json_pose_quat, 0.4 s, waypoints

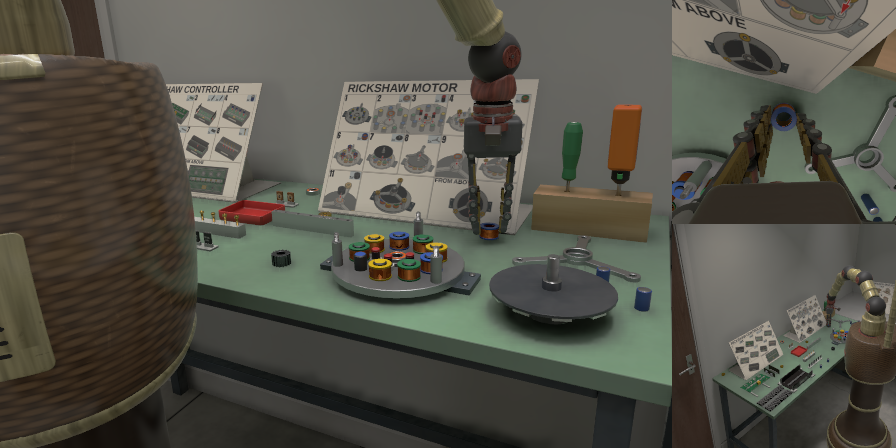R 259 -663 41, 0 -1 -100, -33 -94 1, 32. Base. Camera -624 -291 361, 94 -10 -32, -13 -99 -5
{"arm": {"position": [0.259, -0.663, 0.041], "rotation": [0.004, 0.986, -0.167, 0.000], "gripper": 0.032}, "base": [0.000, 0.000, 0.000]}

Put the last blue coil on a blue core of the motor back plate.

{"arm": {"position": [0.234, -0.616, 0.094], "rotation": [0.003, 0.993, -0.118, 0.000], "gripper": 0.025}}
